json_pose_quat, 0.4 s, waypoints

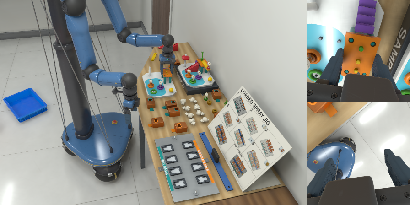R 387 -402 903, 0 0 -100, -5 -100 0, 94. L 508 72 882, 0 0 -100, 94 35 0, 55. Base. Camera 681 -1436 1894, -13 75 -64, 98 18 1
{"right": {"position": [0.387, -0.402, 0.903], "rotation": [0.001, 1.000, -0.027, 0.001], "gripper": 0.094}, "left": {"position": [0.508, 0.072, 0.882], "rotation": [0.001, 0.570, 0.822, -0.001], "gripper": 0.055}, "base": [0.000, 0.000, 0.000]}

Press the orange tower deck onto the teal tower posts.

{"right": {"position": [0.388, -0.403, 0.903], "rotation": [0.001, 1.000, -0.023, 0.001]}, "left": {"position": [0.509, 0.071, 0.882], "rotation": [0.000, 0.570, 0.822, -0.002], "gripper": 0.065}, "base": [0.000, -0.001, 0.000]}
